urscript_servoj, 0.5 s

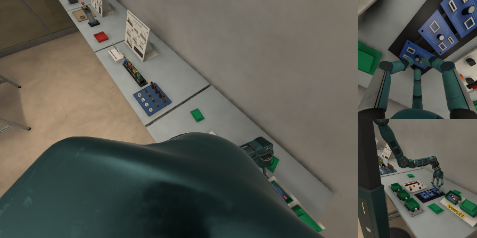R joints 43 17 79 -35 -76 -118, 357 -343 67, 0 0 -100, 21 98 0, 22, tips 0 -19 152, 17 10 152, -17 10 153. Torso joints 836. Base. Camera 85 26 859, 39 19 -90, 43 -90 0
servoj([0.7516, 0.3040, 1.3726, -0.6108, -1.3201, -2.0601])
rq_move(217)
set_thumb([0.000, -0.019, 0.152])
set_index([0.017, 0.010, 0.152])
set_middle([-0.017, 0.010, 0.153])
set_torso([0.836])
set_base([0.000, 0.000, 0.0000])

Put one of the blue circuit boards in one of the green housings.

servoj([0.7521, 0.3061, 1.3343, -0.6168, -1.2903, -2.0375])
set_middle([-0.017, 0.010, 0.152])
set_base([0.000, 0.000, -0.0005])
